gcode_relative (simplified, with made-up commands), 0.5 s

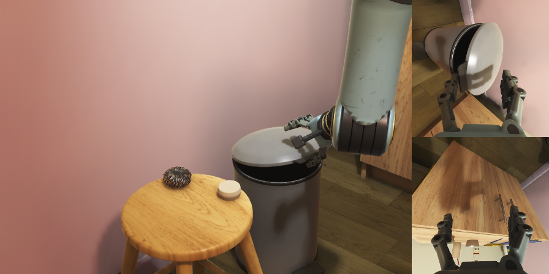R 548 -226 747, 50 0 -87, 0 100 0, 104. L 464 383 410, 52 50 -70, 50 49 72, 83. Camera -890 306 1234, 84 19 -51, 20 -98 -4

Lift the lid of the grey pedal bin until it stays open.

T1 G91 G1 X0.1 Y0.0 Z0.0
T2 G91 G1 X39.6 Y37.9 Z102.2 A-5.1 B5.2 C-0.3 S55.3
